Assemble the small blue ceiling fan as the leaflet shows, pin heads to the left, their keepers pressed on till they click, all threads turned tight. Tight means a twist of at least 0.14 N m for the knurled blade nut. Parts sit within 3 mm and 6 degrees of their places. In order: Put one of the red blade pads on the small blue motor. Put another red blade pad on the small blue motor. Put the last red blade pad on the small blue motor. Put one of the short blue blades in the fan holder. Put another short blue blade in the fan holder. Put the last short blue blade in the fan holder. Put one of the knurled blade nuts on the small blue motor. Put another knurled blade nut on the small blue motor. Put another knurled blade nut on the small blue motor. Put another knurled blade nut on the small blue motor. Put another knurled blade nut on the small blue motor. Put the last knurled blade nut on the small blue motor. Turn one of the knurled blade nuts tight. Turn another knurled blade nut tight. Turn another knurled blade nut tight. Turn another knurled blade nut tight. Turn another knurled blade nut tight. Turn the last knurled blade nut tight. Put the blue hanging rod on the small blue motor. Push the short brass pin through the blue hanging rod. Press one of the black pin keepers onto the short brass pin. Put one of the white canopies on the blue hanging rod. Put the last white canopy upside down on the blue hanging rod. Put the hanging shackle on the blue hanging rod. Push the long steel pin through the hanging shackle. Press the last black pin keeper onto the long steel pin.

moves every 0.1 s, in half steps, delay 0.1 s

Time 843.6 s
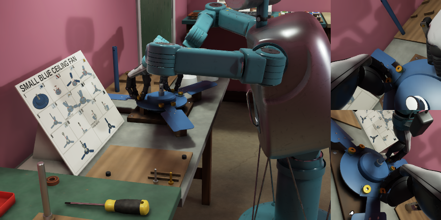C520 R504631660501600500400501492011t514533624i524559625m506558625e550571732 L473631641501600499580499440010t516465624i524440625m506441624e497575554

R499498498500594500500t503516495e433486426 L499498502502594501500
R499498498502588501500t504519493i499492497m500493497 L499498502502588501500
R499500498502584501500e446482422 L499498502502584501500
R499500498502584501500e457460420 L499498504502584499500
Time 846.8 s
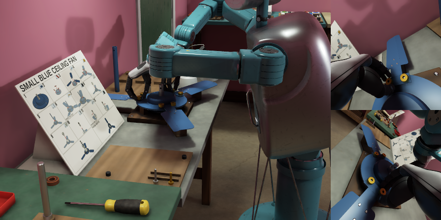C520 R504631660500600500446500416020t515529624i524564625m506563624e557563736 L472631641500600501596500528020t516471624i524436625m506436625e498580575

R500502500500418500500i500500501e474598503 L500500500498420499500e524468575
R502502501500416500500m501503501 L500498500499418502500
R502502499500446500500m501503502 L500500500500448500500
R501502496500480500500m501504502
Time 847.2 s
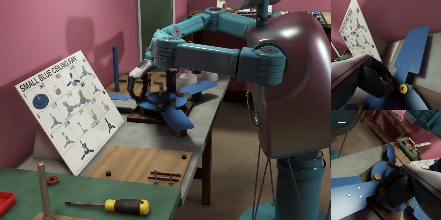C520 R504631660500600499494499400020t515529624i524564626m507563625e552577735 L472631642500600500570500571020t516471624i524436625m507436625e502578588

hold
L502500501
Rt500503500i500495499m500497500 Lt499498500i500503500m500502500
R500502500502502499500t500504500i500494499m500495500 L500500500500502500500t499496500i500505500m500504500
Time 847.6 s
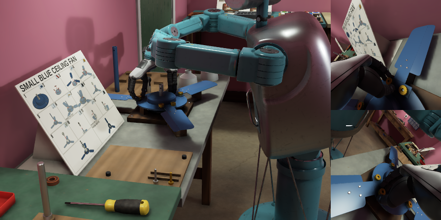C520 R504631660500600499496499400017t515530624i524562625m507562625e551577735 L473631641500600500570500572018t515470624i524437625m507437625e502578588

R499502502502504499500t500504500i500495500 L498500499500504500500
R500500500500506500500t500503499i500499500m499499499 L500500500500508500500t500497501i500501500m500504501
R500500500500510500500t501514496i499495498m499495497 L500500500500512500500t501495499i499503499m500501500
R500500500500518500500t502523491i498490496m499491495 L500500500500518500500t502485495i499508497m499506497e495486486
